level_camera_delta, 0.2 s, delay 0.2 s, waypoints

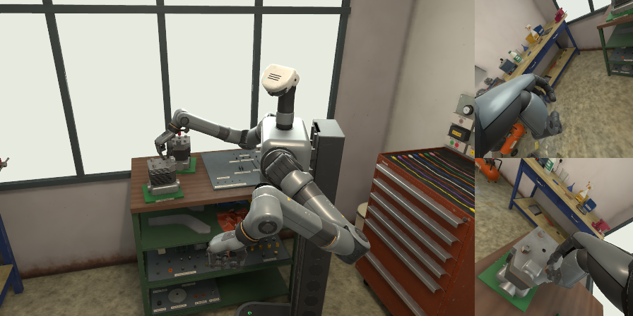R -353 770 1630, 0 100 1, -90 0 -43, 1, tips 13 32 123, 24 54 125, 6 45 63, -14 43 56. L -20 672 739, 0 100 0, 97 0 -26, 10, tips 18 -28 107, 26 -65 109, 6 -44 75, -13 -40 67. Camera 957, 1 43 90, 100 -2 0

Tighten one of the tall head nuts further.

R502500500501522500499t515531486i498472483m500500500r500500500 L501499500500500500499t500500500i500500500m500500500r500500500
